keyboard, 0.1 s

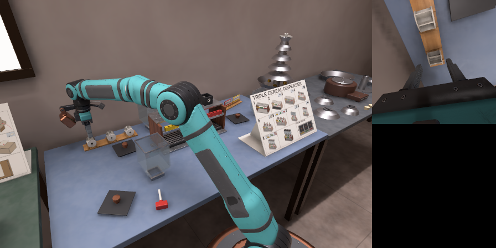R -493 582 931, -2 100 -1, 51 0 -86, 60. Base. Camera 668, 0 50 86, 100 1 0

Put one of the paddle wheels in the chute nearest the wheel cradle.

> f5 s1 k1
